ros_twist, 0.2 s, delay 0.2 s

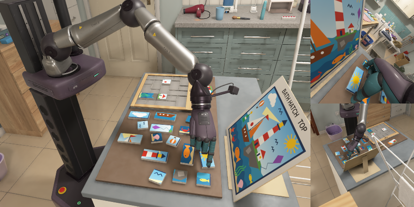R 729 -5 45, -1 0 -100, 55 -84 0, 67, tips 15 -9 124, 15 102 125, 6 44 74, -10 40 66, -22 39 59. Camera 883 -477 579, -48 66 -58, 83 55 -5

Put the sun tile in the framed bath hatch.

twist: {linear: {x: 0.000, y: 0.000, z: 0.000}, angular: {x: 0.00, y: 0.00, z: 0.00}}
gripper: {position: 0.066}
thumb: {thumb_x: 0.000, thumb_y: 0.000, thumb_z: 0.000}
index: {index_x: 0.000, index_y: 0.000, index_z: 0.000}
middle: {middle_x: 0.000, middle_y: 0.000, middle_z: 0.000}
ring: {ring_x: 0.000, ring_y: 0.000, ring_z: 0.000}
little: {little_x: 0.000, little_y: 0.000, little_z: 0.000}
